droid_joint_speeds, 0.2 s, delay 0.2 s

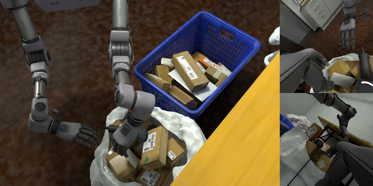R joints 15 -4 85 66 -68 -76, 550 -29 392, 30 54 -79, 30 73 61, 85, tips 15 -3 124, 25 97 125, 5 97 125, -15 97 122, -38 96 106. L joints 47 -10 68 17 -93 -59, 657 125 507, 7 14 -99, -41 91 10, 47, tips 15 -16 124, 23 -78 126, 5 -78 125, -14 -78 122, -35 -78 109. Torso joints 20. Base. Camera 1110 76 1551, -54 12 -84, 21 98 0

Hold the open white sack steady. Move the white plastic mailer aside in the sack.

[0.26, -0.04, -0.76, 0.19, 0.22, -0.49, 0.11, 0.000, 0.000, 0.000, 0.000, 0.000, 0.000, 0.000, 0.000, 0.000, 0.000, 0.000, 0.000, 0.000, 0.000, 0.000, 0.23, 0.02, -0.90, 0.03, 0.55, -0.14, 0.51, 0.000, 0.000, 0.000, 0.000, 0.000, 0.000, 0.000, 0.000, 0.000, 0.000, 0.000, 0.000, 0.000, 0.000, 0.000, 0.000, 0.000, 0.000, 0.00]
